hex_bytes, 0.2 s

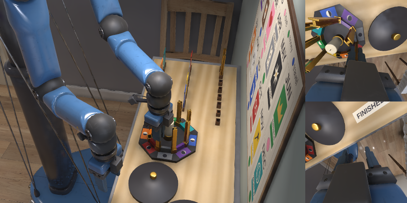R -131 873 587, 0 100 0, -50 0 -87, 54. L 16 886 768, 0 100 0, -55 0 -84, 10. Base. Camera 989, 0 69 72, 100 0 0

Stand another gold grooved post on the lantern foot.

8008008008008008006C6800800800800800800B2E800800800
